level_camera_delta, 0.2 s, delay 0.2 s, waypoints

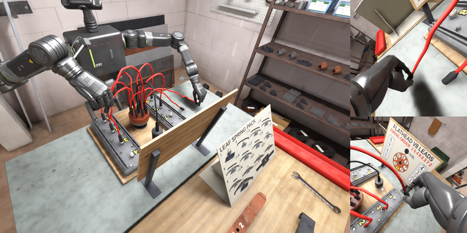R -228 391 473, 8 98 20, 89 2 -46, 3, tips 15 34 124, 16 58 125, 6 45 63, -10 42 56, -22 42 51. L 182 704 892, -1 100 -1, -62 0 78, 1, tips 12 -35 124, 17 -59 125, 7 -43 69, -9 -40 61, -21 -40 55. Base. Camera 764, 3 68 73, 100 -5 0

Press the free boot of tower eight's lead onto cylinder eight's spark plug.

R526596474526498484497t505534483i507466481m500500500r501499500l500500500 L500498500500500500499t509465483i506535480m500500497r500500496l500500498 B499500500
